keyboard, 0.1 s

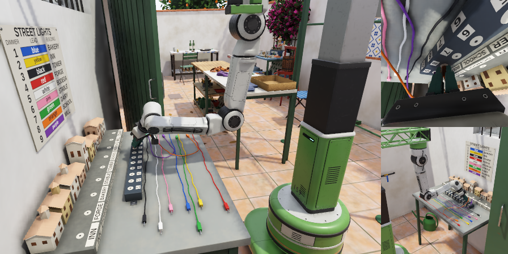R -279 499 1020, -49 80 34, -58 0 -81, 11. Base. Camera 562, -1 38 92, 100 3 0

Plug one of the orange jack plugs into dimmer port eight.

> r1 x11
